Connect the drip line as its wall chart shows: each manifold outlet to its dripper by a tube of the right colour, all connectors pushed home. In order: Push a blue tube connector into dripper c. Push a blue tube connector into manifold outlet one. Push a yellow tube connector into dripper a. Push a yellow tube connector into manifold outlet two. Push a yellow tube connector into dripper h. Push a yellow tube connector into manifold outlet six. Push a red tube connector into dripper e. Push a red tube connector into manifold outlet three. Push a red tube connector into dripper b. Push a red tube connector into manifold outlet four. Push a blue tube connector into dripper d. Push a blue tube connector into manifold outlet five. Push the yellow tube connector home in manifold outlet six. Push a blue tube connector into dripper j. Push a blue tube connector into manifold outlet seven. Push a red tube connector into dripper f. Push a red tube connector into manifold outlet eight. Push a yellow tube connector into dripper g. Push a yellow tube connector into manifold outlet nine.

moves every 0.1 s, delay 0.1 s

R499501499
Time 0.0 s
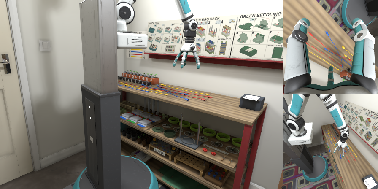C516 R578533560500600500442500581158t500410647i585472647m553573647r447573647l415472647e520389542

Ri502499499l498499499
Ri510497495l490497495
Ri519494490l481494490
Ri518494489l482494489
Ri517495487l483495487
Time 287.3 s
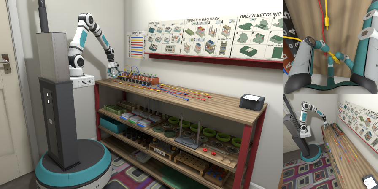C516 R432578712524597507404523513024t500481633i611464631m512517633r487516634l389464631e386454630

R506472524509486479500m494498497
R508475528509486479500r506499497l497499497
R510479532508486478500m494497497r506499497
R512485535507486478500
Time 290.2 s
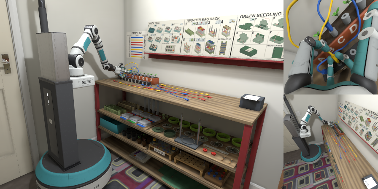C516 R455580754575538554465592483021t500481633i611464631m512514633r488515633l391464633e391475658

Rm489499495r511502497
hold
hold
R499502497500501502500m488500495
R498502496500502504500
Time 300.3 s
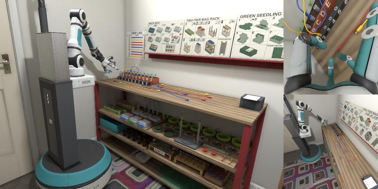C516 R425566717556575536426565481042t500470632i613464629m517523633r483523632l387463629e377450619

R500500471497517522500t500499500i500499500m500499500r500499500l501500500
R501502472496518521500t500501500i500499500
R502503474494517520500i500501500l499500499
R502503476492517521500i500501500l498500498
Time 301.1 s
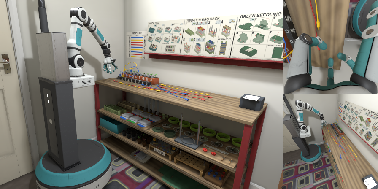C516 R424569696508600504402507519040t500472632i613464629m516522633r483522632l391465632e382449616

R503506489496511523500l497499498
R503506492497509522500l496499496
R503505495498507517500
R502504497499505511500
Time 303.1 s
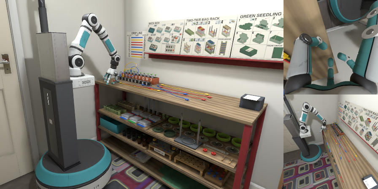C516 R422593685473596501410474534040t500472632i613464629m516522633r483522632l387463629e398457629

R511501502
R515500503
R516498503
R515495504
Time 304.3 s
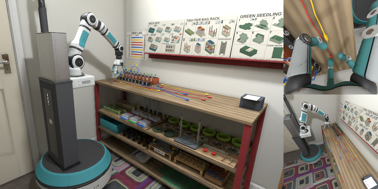C516 R444572701499600500412499548040t500472632i613464629m516522633r483522632l387464629e395455627

R508496506498503497500
hold
hold
hold
R501508498500499500500
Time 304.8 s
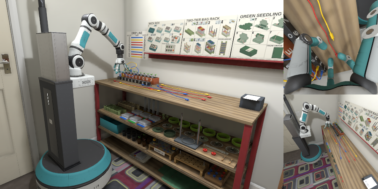C516 R447570704503600498414504552040t500472632i613464629m516522633r483522632l387464629e396457630

R502517496501499501500
R503530494501498501500
R504539493501498501500
R504542493501498501500
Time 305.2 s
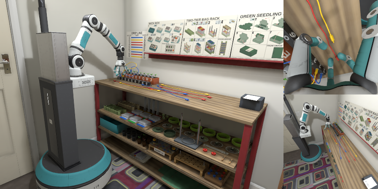C516 R448580702502600498413502549040t500472632i613464629m516522633r483522632l387464629e400460634

R504538494502498501500
R503530496
R501522497
R500514498l500500501
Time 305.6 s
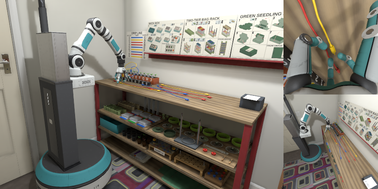C516 R450595701500600500412500548040t500472632i613464629m516522633r483522632l387464629e405464639

R501509498
R504504497
R506501495
R508501493m500501500l499499498
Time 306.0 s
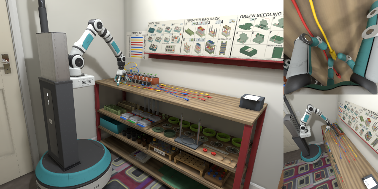C516 R451598700501600500412500548040t500472632i613464629m516522633r483522632l389464631e406465639

R509501492l498499498
R508502493l497499497
R505502494
R503502496l499499499
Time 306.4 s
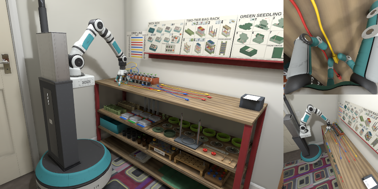C516 R454598698500600500412500548040t500472632i613464629m516523632r483522632l389464631e407465638

Rm501500501r500501501l498499498
Rt500500501
Rt500503501m499497501r502498501
Rt500505500m498496500r503497500
Rt500505500m498496500r503496500
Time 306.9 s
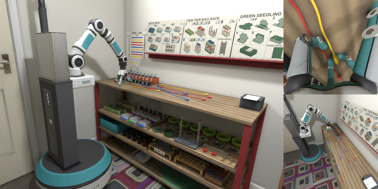C516 R454598697500600500412500548037t500474633i613464629m515522632r484522633l389464631e408465638

Rt500504500m500500501r503496500
Rt500504500m500501500r503496500
Rt500504500
Rt500501499i499500501m498498499r502499499l499500499
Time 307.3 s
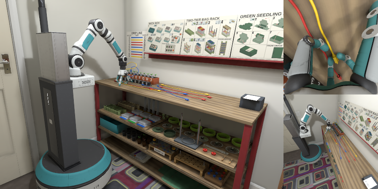C516 R454598697501600500412500548029t500479632i613464629m515520632r486518632l389464631e408465638

Rt500505495i495501504m495494496r505495496l501500501
Rt500510491i494502505m492490492r507491492l504501504
Rt500511493i494502505m491490493r508491493l506502505
Rt500506497i494502505m492493495r507494495l506502505
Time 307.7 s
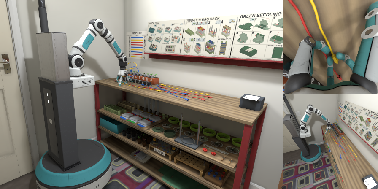C516 R454598697501600500412500548017t500487626i610465632m514514629r488512629l390464632e408466638

Rt500502501i494502505m492495497r507497498l506502505
R500502499500500501500t500500502i494502505m493497498r506499499l506502505
Rt500490508i505498495m498502503r499506505l498499498
Rt500488508i505498495m498503503r499507505l496499496
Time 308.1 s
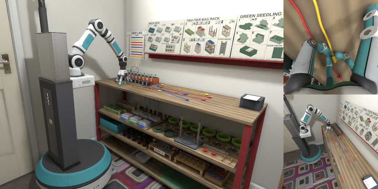C516 R454598697500600500412500548013t500489627i608465633m514512631r488509629l393465634e408466638

R500500499500500500500t500489507i505498495m497503502r500508505
Rt500493504m496503502l494498494
Ri501500500m495503501r502507503l497499497
Rt500498502r503506503l496499497
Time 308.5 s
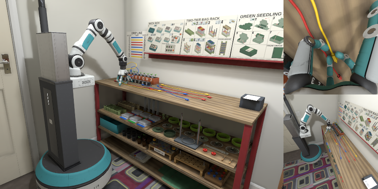C516 R454597697501600500412501548025t500478634i613463628m513515633r486513633l390464631e408465638

Rt500499501m495502500r504506502
Rt500500501m495502500
Rt500501500m494501499r505505500l495499496
hold
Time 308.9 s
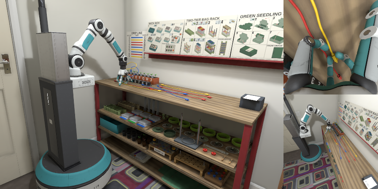C516 R454597697500600500412500548026t500478635i613463629m513516634r486515634l390464632e408465638

R500503499t500501500r506505500l496499496
Rt500502499m494501499l497499497
Rr507504500l496499496
Rt500502499m493500498l495498495
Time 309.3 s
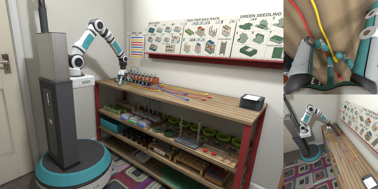C516 R455597697500600500412500548025t500480634i613463629m513516634r487516634l390465632e408466638

Rt500502499r508503500
Rt500502498m492499497r508503499l495498494
Rt500502498
Rr509503498l494498494
Rm491499498l492497492
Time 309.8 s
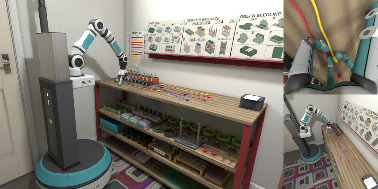C516 R455598697500600500412500548024t500481633i613463629m513516633r487516633l390464632e408466638

Rm491499497l492497491
Rr509503499
Rm490498497r510503499l492498491
Rm490498496l491497490
